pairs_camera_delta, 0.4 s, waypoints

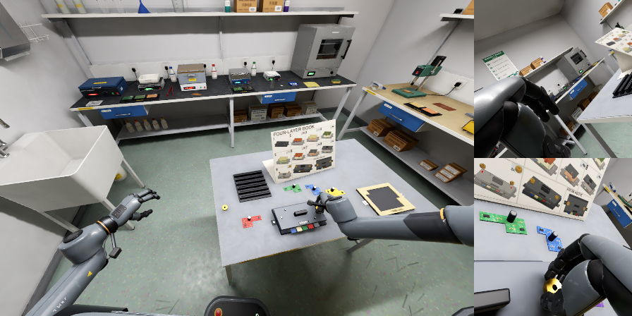R 386 239 751, -1 71 71, 46 -62 63, 17, tips 16 31 123, 25 62 124, 6 65 124, -13 42 56. L -343 187 638, 29 14 94, -35 93 -3, 46, tips 17 -15 123, 26 -78 125, 6 -78 125, -13 -40 67. Base. Head 3 45. Camera 753, 0 -71 -70

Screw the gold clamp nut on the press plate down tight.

R: position x=+4 y=+0 z=+1 rotation rx=-0.4 ry=+36.3 rz=+35.3 grip=-15 thumb thumb_x=+4 thumb_y=+30 thumb_z=-13 index index_x=-1 index_y=-13 index_z=-5 middle middle_x=+0 middle_y=-16 middle_z=-7 ring ring_x=+0 ring_y=+0 ring_z=+1 | L: position x=+1 y=+0 z=+1 grip=+1 thumb thumb_x=+0 thumb_y=+0 thumb_z=+0 index index_x=+0 index_y=+0 index_z=+0 middle middle_x=+0 middle_y=+0 middle_z=+0 ring ring_x=+0 ring_y=-1 ring_z=+0 | base forward=+0 left=+0 turn_left=+0.0 | head pan=-0.1 tilt=+0.0
